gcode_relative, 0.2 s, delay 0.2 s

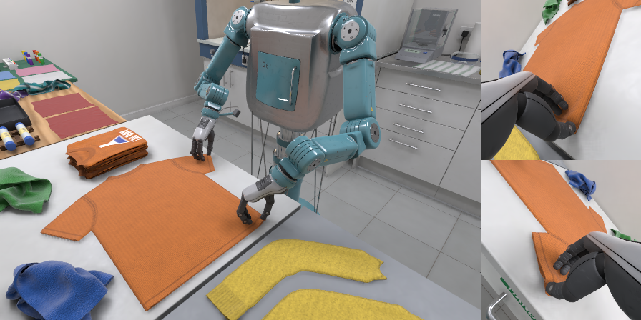R 442 -56 836, 0 0 -100, 98 22 0, 24, tips 15 27 124, 21 66 126, 4 67 125. L 537 290 836, 0 0 -100, -82 57 0, 24, tips 15 -27 124, 21 -66 126, 4 -66 125. Base. Camera 941 654 1364, -58 -61 -54, -72 69 0

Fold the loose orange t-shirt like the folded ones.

T1 G91 G1 X1.7 Y0.6 Z0.0 A0.0 B0.0 C0.0 S11.4
T1 M100 (thumb) 0.0 1.9 0.0
T1 M100 (index) 0.0 -3.0 0.1
T1 M100 (middle) 0.0 -2.9 0.0
T2 G91 G1 X1.5 Y-1.4 Z0.0 A0.0 B0.0 C0.0 S11.1
T2 M100 (thumb) 0.1 -2.1 0.0
T2 M100 (index) 0.0 2.9 0.1
T2 M100 (middle) 0.0 2.7 0.0
